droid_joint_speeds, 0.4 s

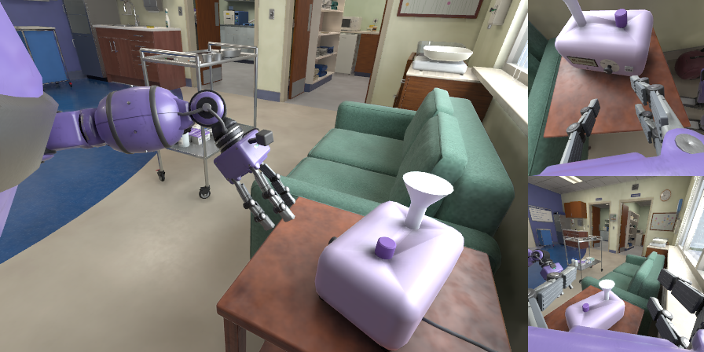R joints 25 51 43 132 -79 53 -13, 534 -253 422, 71 70 -7, 69 -71 -15, 128. L joints 40 69 -6 116 -90 63 -36, 550 180 137, 24 -62 -75, -94 -35 0, 64. Torso joints 289. Camera 164 -116 486, 64 58 -49, 68 -73 3

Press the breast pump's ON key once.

done
